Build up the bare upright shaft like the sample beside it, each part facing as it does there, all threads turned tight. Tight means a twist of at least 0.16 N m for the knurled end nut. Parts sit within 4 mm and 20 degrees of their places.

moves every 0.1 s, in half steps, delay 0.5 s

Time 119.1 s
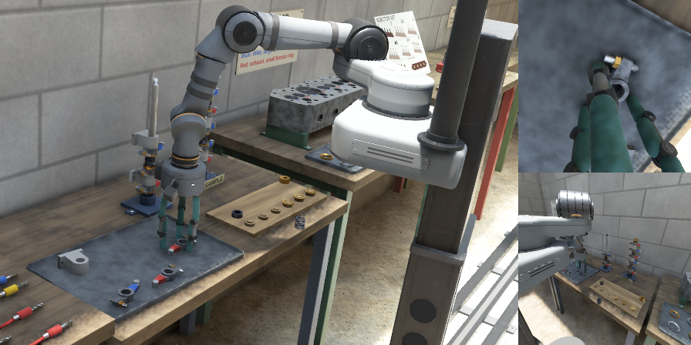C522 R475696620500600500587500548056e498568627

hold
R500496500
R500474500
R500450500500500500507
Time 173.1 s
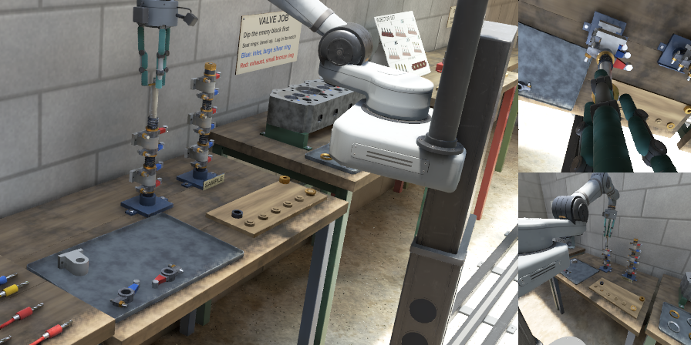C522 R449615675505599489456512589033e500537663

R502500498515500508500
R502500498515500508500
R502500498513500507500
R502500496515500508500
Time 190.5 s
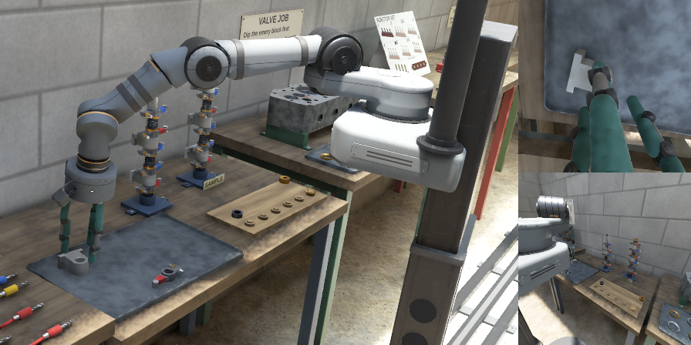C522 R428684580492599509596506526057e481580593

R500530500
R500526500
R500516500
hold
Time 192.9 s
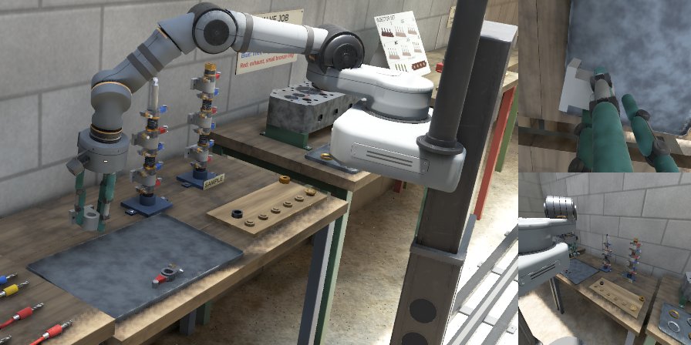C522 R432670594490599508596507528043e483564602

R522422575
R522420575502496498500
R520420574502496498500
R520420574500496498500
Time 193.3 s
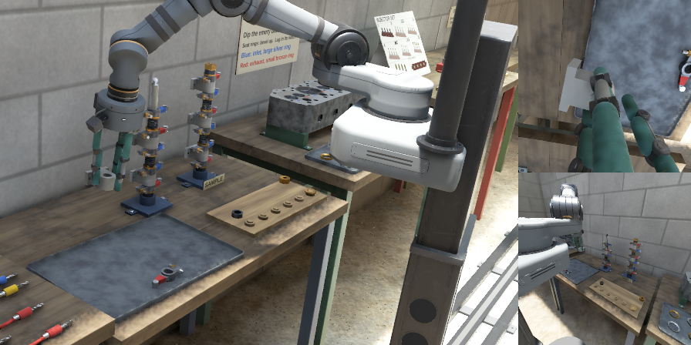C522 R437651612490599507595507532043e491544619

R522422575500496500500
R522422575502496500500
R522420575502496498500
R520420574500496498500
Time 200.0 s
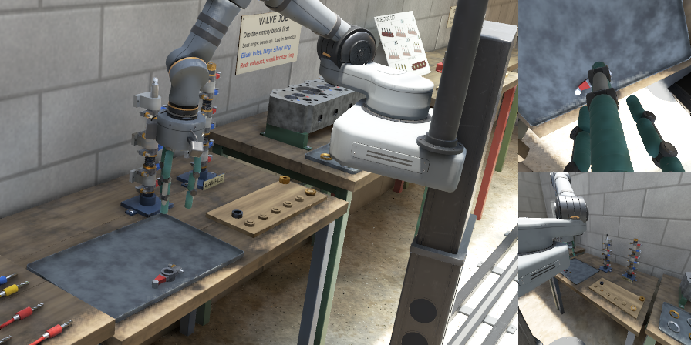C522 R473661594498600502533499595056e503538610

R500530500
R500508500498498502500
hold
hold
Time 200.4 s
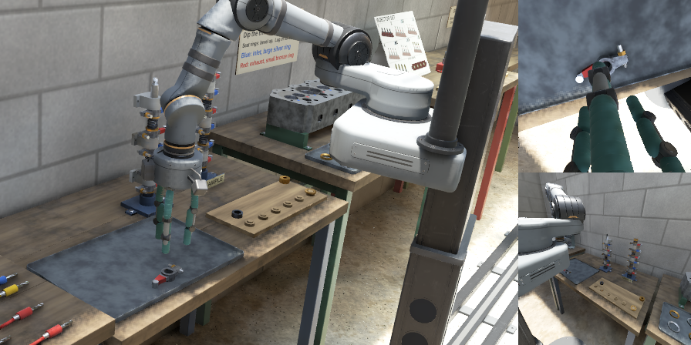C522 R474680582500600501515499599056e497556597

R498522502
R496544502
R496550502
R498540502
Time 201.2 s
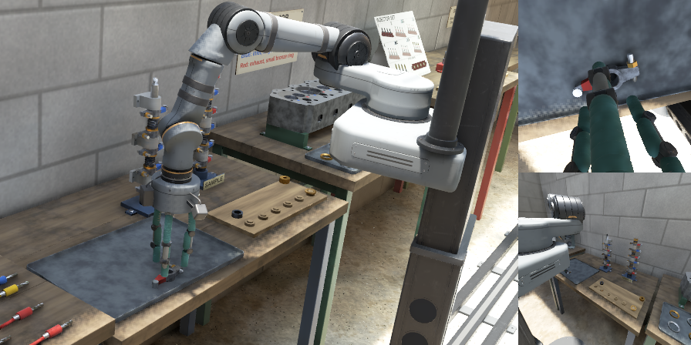C522 R474690582500600500512500599056e495563597

R502500500500500500479
hold
R500500500
hold
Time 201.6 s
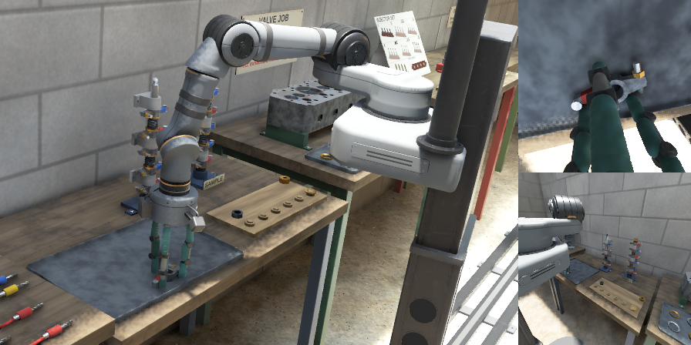C522 R474696582500600500512500599056e494568596

hold
hold
R500496498
R500474498
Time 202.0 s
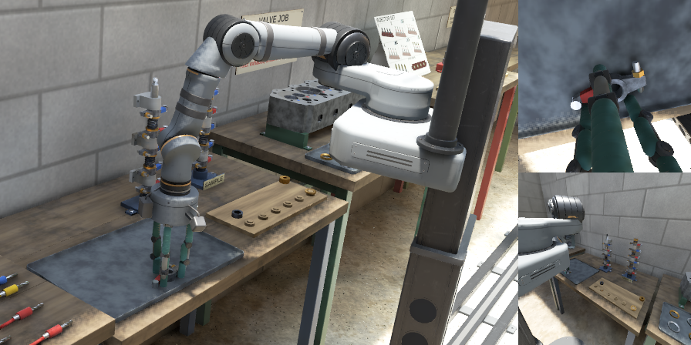C522 R474696582500600500512500599045e494568596

R500448502500502500507
R497436512500510500500
R494440519500520498500
R489450525500528498500
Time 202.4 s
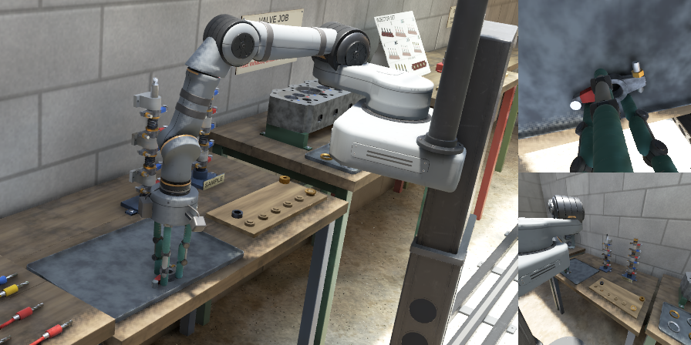C522 R474696582500600500512500599038e494568596

R487458531500534498500
R488462535500536500500
R488462537500536500500
R486462537500536500500
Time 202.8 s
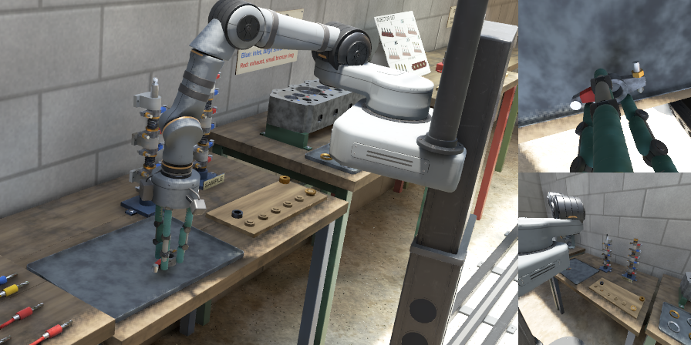C522 R473685584499600500517501599038e496560598

R486462537500538500500
R488462537500538500500
R488462537500536498500
R488460537500536498500
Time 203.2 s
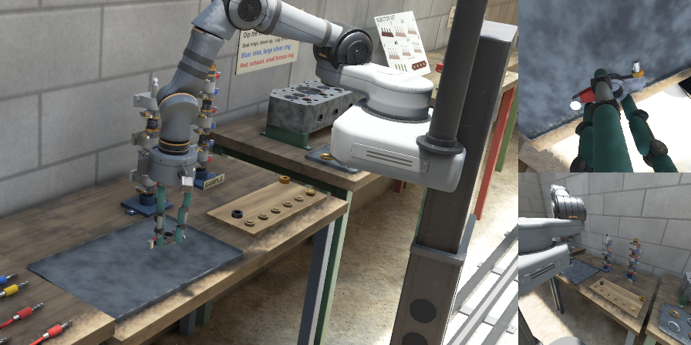C522 R471676590500600499541501591039e496551604

R486460537502536500500
R486462539502538500500
R488462539500538500500
R490462539500536500500
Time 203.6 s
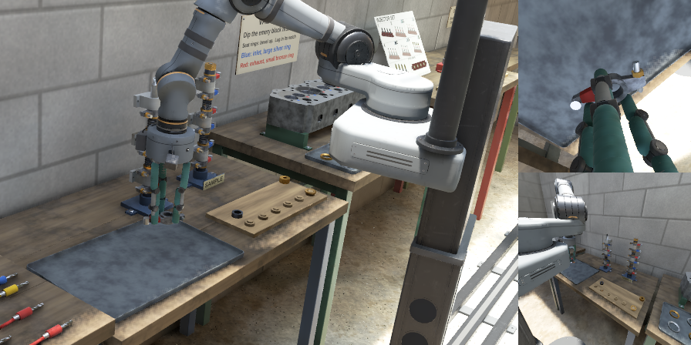C522 R468667599500600499565501576039e497545612

R490460539500536500500
R490460539500538500500
R490462539500538498500
R490462539500536498500
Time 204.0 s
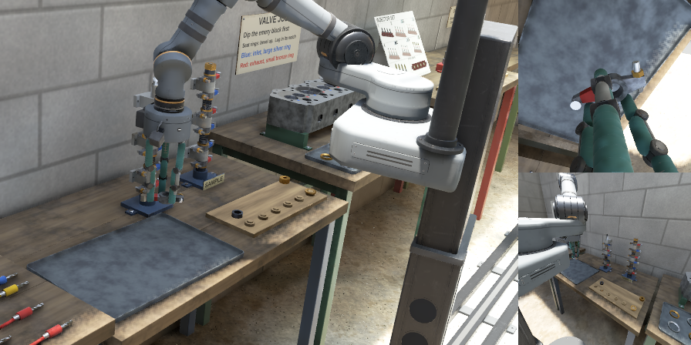C522 R465659607500600500584500554039e499539618

R488460539500536500500
R490462539502536500500e519486528
R492462539502536500500e515488526
R492460539500538500500
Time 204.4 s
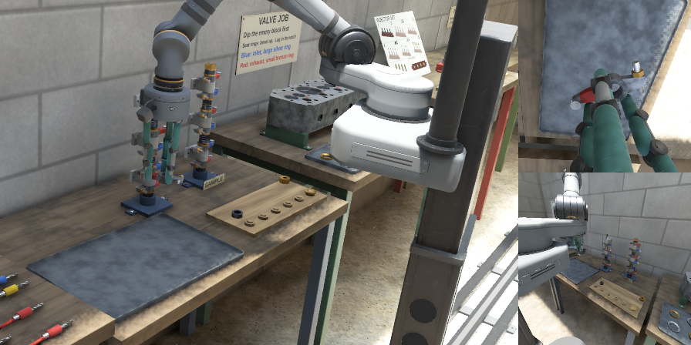C522 R463649616500600499597500525039e501532627

R490460539500538500500
R492462539500536500500
R494462540500536500500
R494460542500538500500
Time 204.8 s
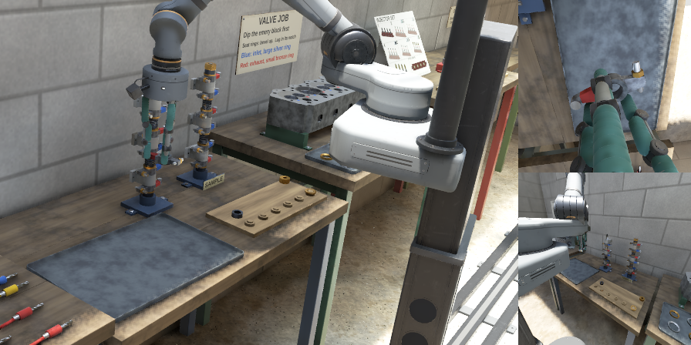C522 R461642624500600500600500500039e504529632

R492460539500538500500
R494462540500536498500
R494462540500536498500
R494462540500536500500
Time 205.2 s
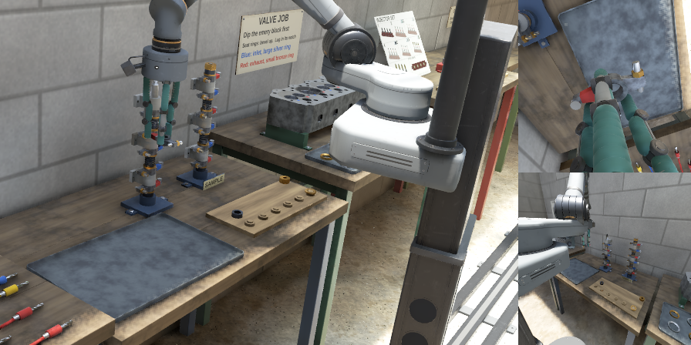C522 R459632634500600500595500469039e507525638

R494462538502536500500
R496460540502538500500
R496462538500538500500
R496462540500536500500
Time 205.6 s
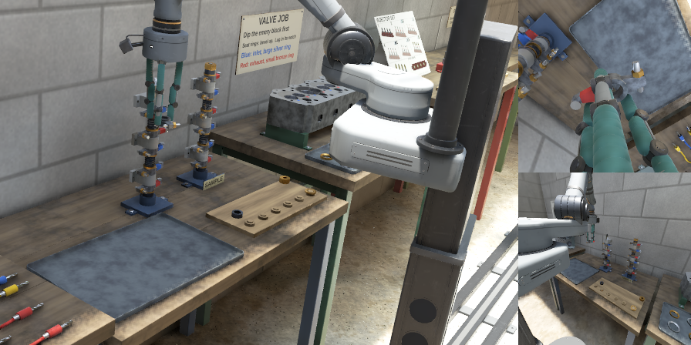C522 R457625642500600500584500446039e509523642

R496462540500536500500
R496460538500536500500
R496460536500536500500
R496462536500538500500
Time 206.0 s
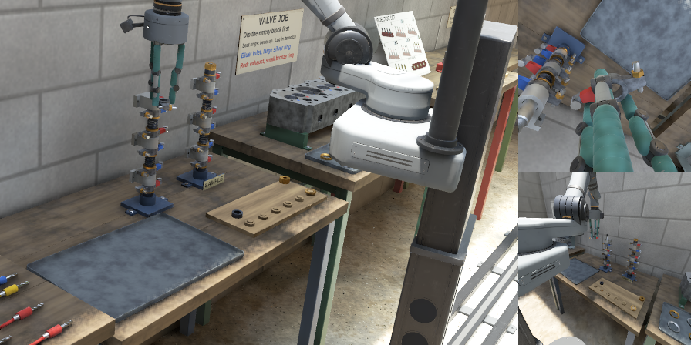C522 R456616650500600500565500424039e511520645

R494464540500538500500
R492466541500536500500
R489472545500536498500
R487476547500536498500
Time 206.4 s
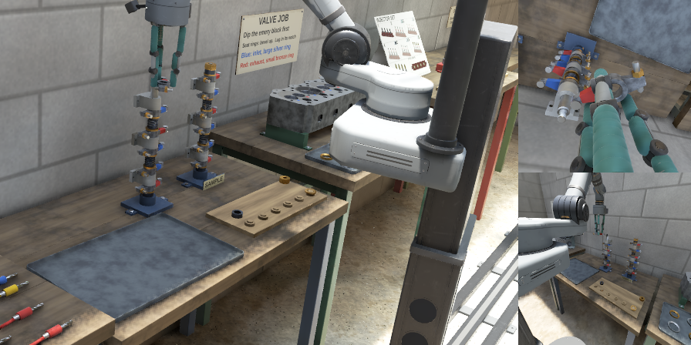C522 R455608659500600500542500409039e512519649

R485480549502536500500
R486488543502530500500
R489492533500520500500
R492496517500510502500
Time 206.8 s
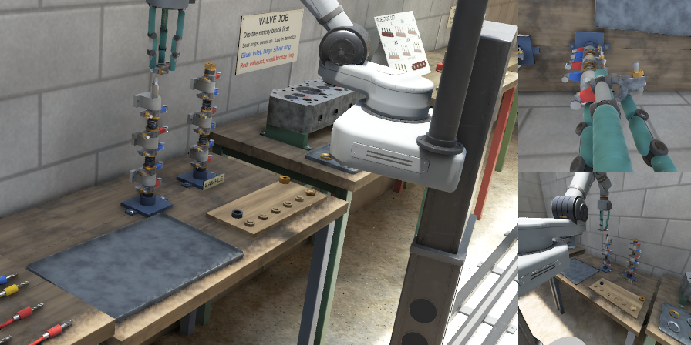C522 R454600667500600500514500401039e511520652

hold
R500498500502500500500
hold
hold
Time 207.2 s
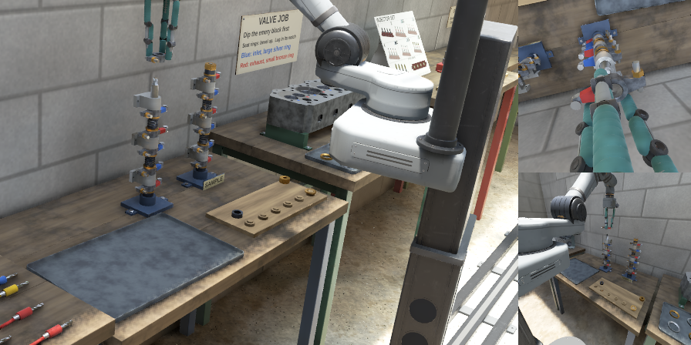C522 R450596677500600500490500401039e506525656

hold
hold
R500520496
R500544496502500500500
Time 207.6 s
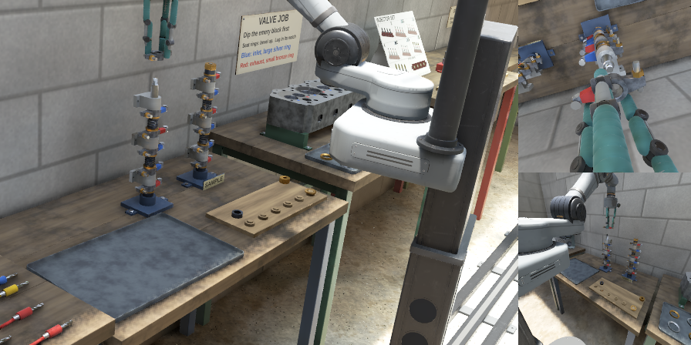C522 R450596679500600500487500401039e505526657

R500552498
R500546498
R500538498
R500532500
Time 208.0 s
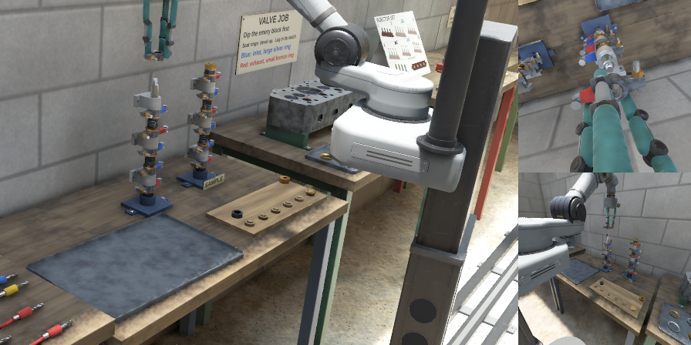C522 R450597679500600501487500401039e505526657

R500524500
R500520500
R500524500e501510508
R500534500
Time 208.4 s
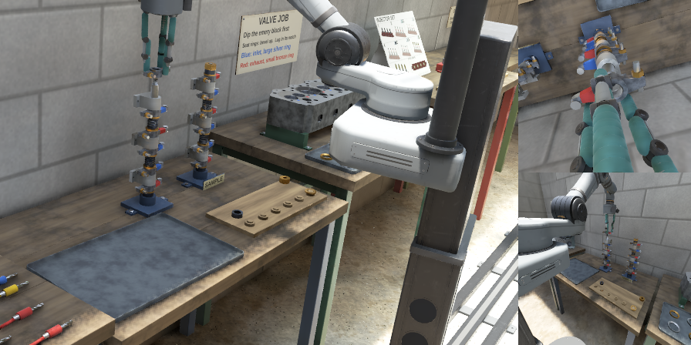C522 R450608678500600501487501401039e505527657

R502532500
R500524500
R500512498
hold
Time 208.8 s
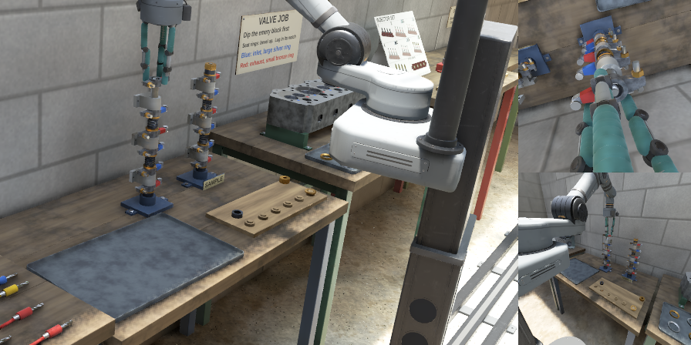C522 R450613678500600502487502401039e505528658

hold
R500498500500500500513
hold
hold
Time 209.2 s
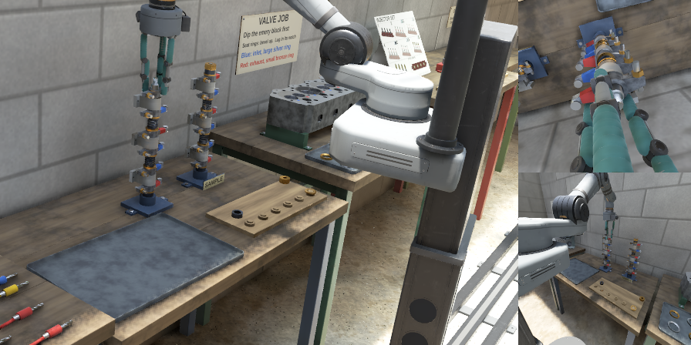C522 R450620678500600501487501401039e504530659

hold
hold
hold
hold
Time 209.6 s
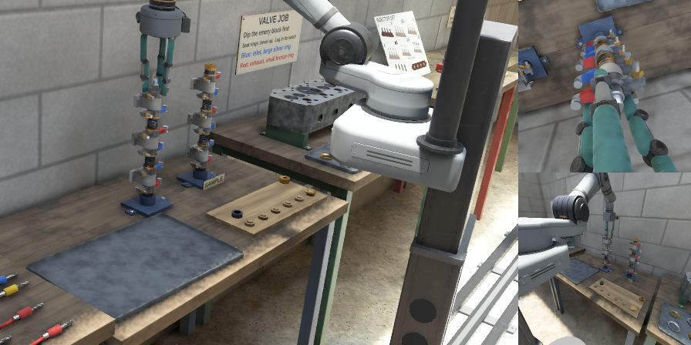C522 R450620678500600502487502401040e504530659

hold
R504476502
R509454511
R526454537
R546472559500496500497
R564500561500488500500
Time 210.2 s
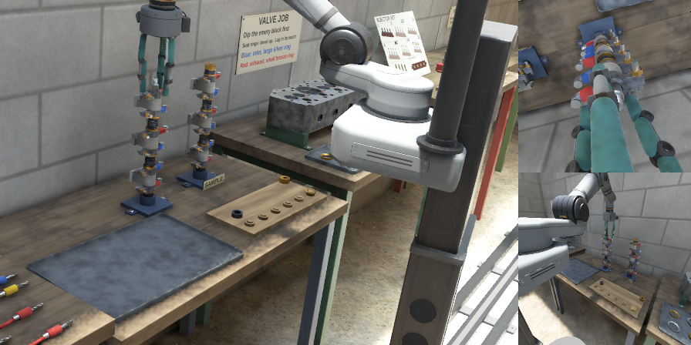C522 R450620678500600502487501401052e504530659

R574522546500480498500
R583536531500472498500
R588544525500468500500
R594550526500466500500
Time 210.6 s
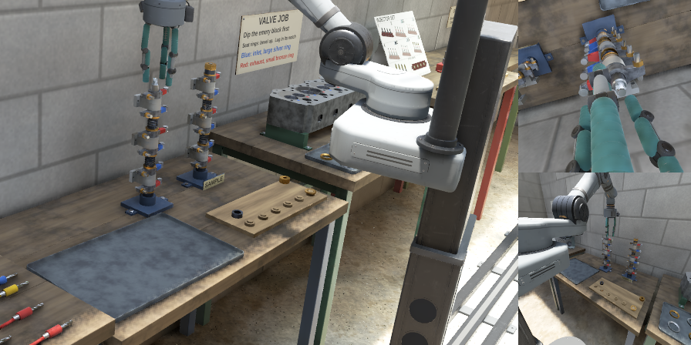C522 R452612681500600502487502401052e507527660

R596550528500466498500
R596550526498466498500
R594552524498466498500
R596552526500468498500
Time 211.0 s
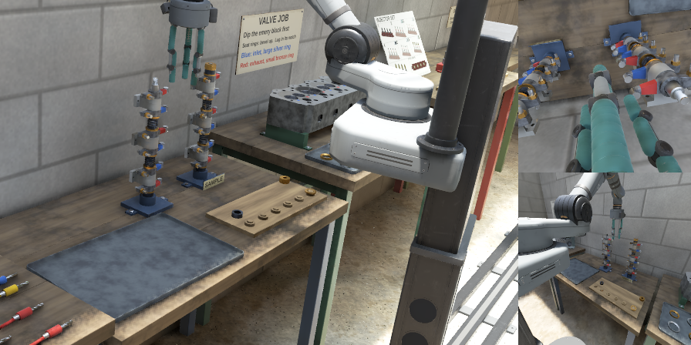C522 R470617692500600502505502400049e522520668

R596550528500468498500
R594550526500468500500e550510537
R594550526500468500500e550514539
R598550528500468498500
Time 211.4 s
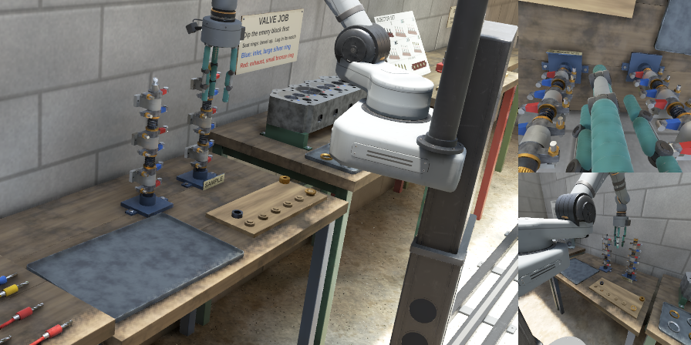C522 R489627698499600501528501404049e530518673

R596550526498468498500
R594550526498468500500
R596550526500470500500
R596550528502470498500
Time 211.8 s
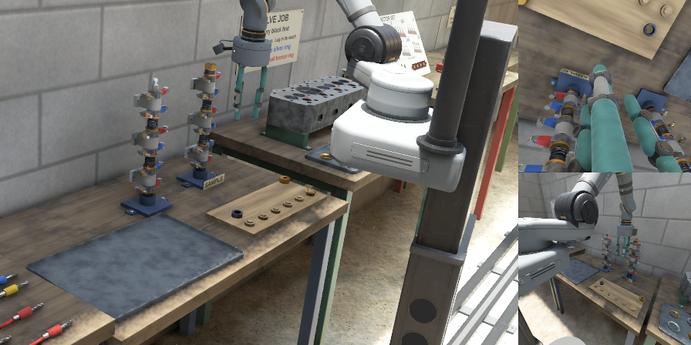C522 R512640704499600501553501415049e543520682

R594552528500468498500
R590556525500470500500
R586562525500470500500
R565578517500472498500
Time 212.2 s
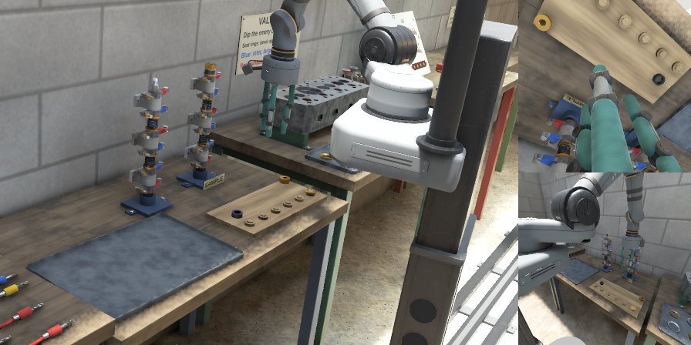C522 R533651710499600500572500431049e552524693

R539590510500476500500
R516582506502482500500
R504562502500486500500
R504532502
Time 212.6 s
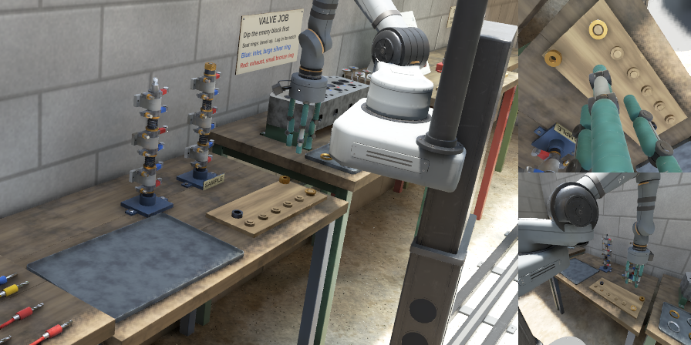C522 R551661715500600500585500447049e561531701

R500510500502498500500
R498500502
hold
hold
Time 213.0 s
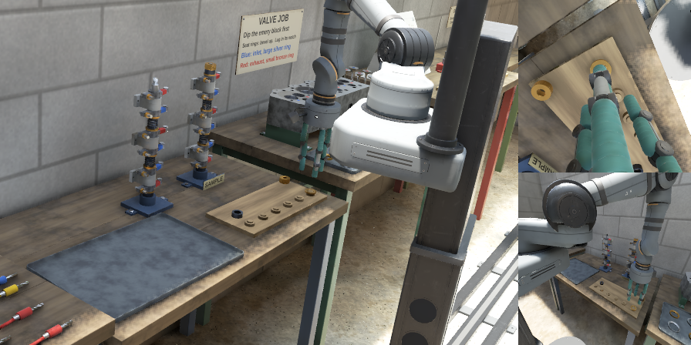C522 R561679717500600499593500463049e564547712

R504520502
R508542505
R506550505
R502542504
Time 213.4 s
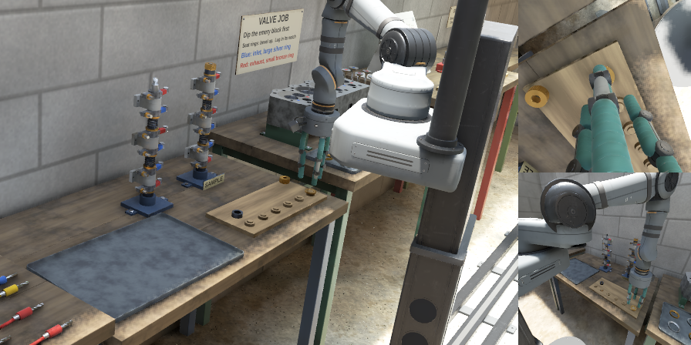C522 R561684718500600500594500466049e564551713

R500522500
R500506500
hold
hold
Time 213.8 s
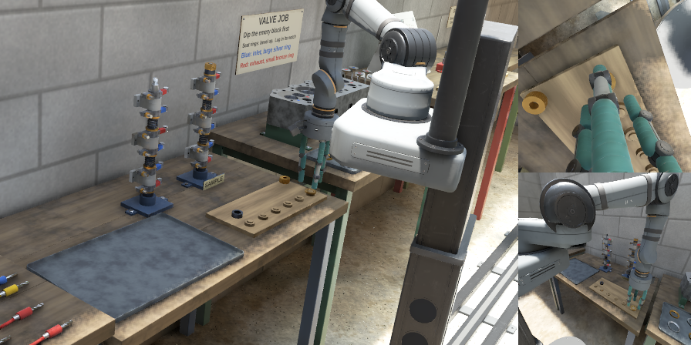C522 R562690718500600500594500466049e564558715

R500500500500500500480
hold
hold
hold
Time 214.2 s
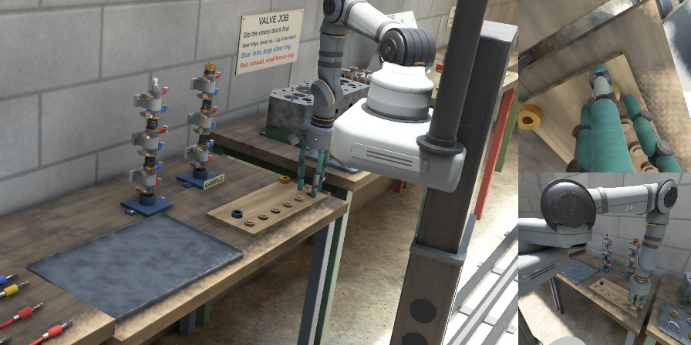C522 R562694718500600500594500466049e564561716

hold
hold
R500494500
R498472500500500500496
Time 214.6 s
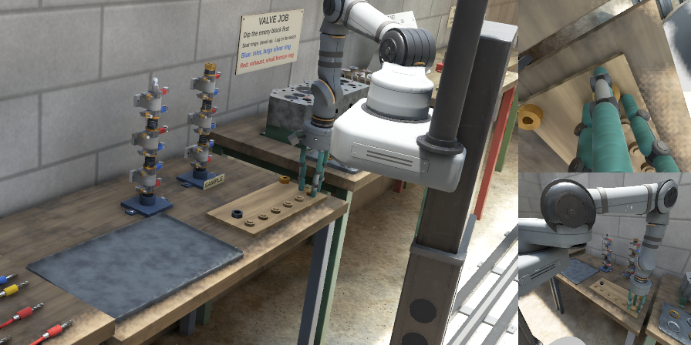C522 R562694719500600500594500466039e564561716

R492446497500498500500
R473432487500490500500
R450432477498482500500
R433432469498476498500
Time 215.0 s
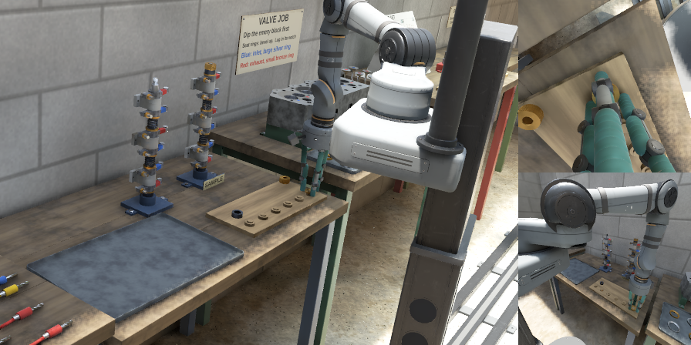C522 R562694718500600500594500466032e564561716

R425430466498472500500
R421430466500472500500
R421428464500472500500
R419428464498470500500
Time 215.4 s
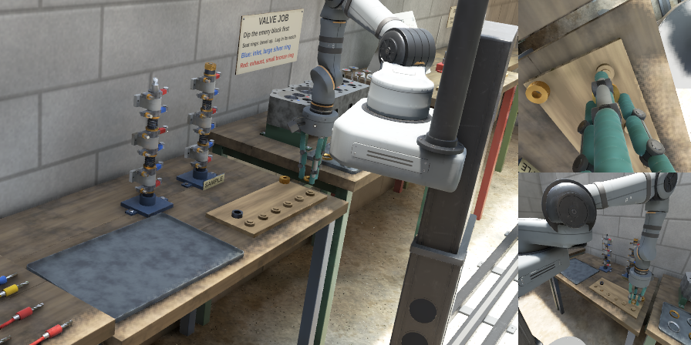C522 R558682717500600501596501471032e563551713

R419428465498470500500
R419428465498470500500
R419428465500470500500
R419428464500472500500
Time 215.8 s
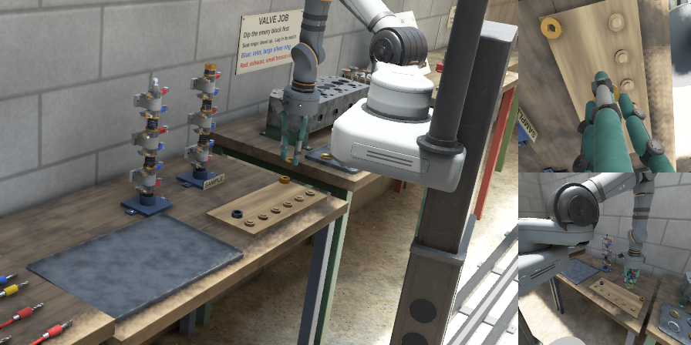C522 R542667710500600501600500490032e552537702

R419428464500472500500
R419428465498470500500
R419428467498470500500
R419428467500472500500
